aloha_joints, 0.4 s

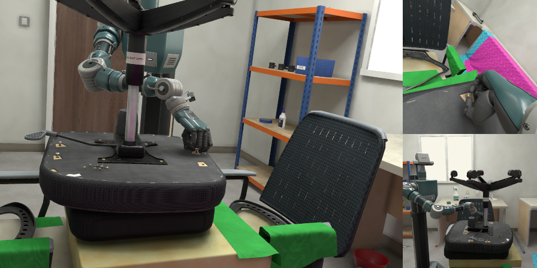R joints 58 -20 -87 68 51 -49 8, 374 408 817, 2 9 -100, 17 98 9, 5, tips 17 32 106, 19 59 108, 6 45 76, -10 41 68, -21 40 61. Torso joints 672. Camera 1526 888 1144, -91 -37 -21, -40 91 11
[1.014, -0.342, -1.515, 1.184, 0.893, -0.862, 0.140, 0.05, 0.017, 0.032, 0.106, 0.019, 0.059, 0.108, 0.006, 0.045, 0.076, -0.010, 0.041, 0.068, -0.021, 0.040, 0.061, 0.672]

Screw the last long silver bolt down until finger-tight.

[1.014, -0.342, -1.515, 1.183, 0.891, -0.862, 0.141, 0.00, 0.009, 0.036, 0.105, 0.026, 0.054, 0.107, 0.006, 0.045, 0.076, -0.010, 0.041, 0.068, -0.021, 0.040, 0.060, 0.672]
